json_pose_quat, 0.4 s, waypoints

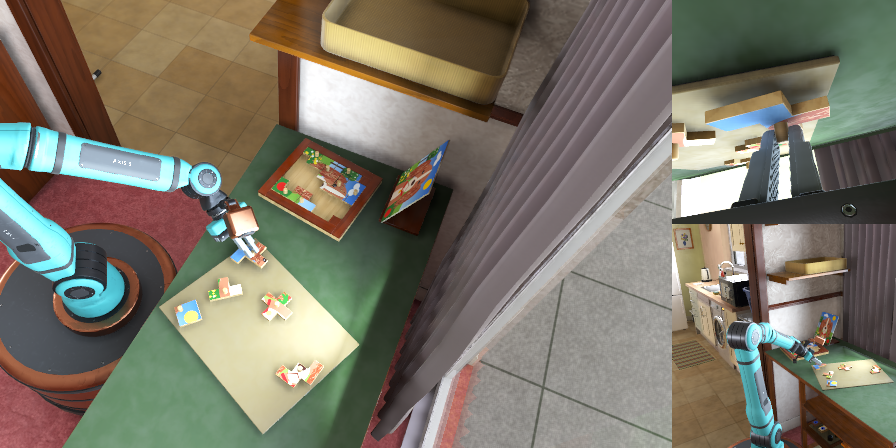R 570 43 45, 63 -43 -65, 56 83 0, 10. Camera 783 -594 1239, 0 54 -84, 99 13 8
{"arm": {"position": [0.570, 0.043, 0.045], "rotation": [0.399, 0.266, 0.868, -0.124], "gripper": 0.010}}

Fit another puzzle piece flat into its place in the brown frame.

{"arm": {"position": [0.584, 0.061, 0.092], "rotation": [0.410, 0.147, 0.897, -0.070], "gripper": 0.001}}
